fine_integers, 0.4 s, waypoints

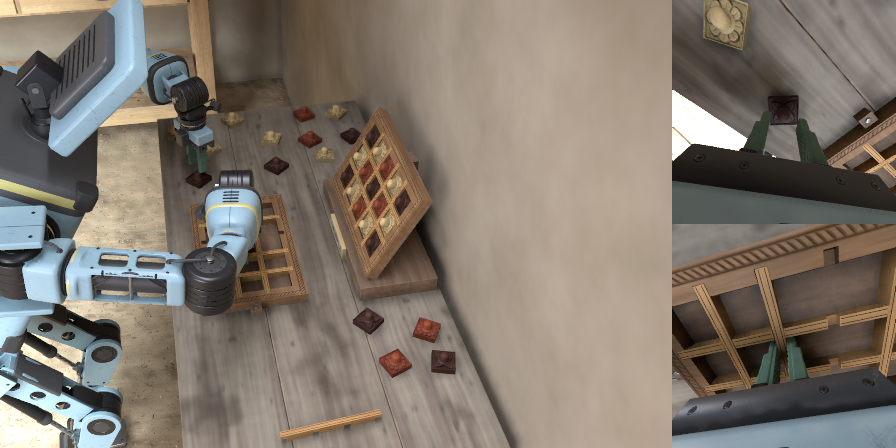R 485 -29 22, 2 0 -100, 0 100 0, 11. L 410 304 58, 0 0 -100, 48 -88 0, 36. Base. Camera 385 -1309 1238, 18 73 -66, 98 -22 3
48496,-2898,2240,21,31248,-74,1120,41005,30373,5816,-30404,-7812,-16,3613,0,0,0

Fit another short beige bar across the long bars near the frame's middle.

48384,-2916,2023,140,31362,-86,3020,41069,30331,5785,-30448,-7880,55,3613,-73,35,5
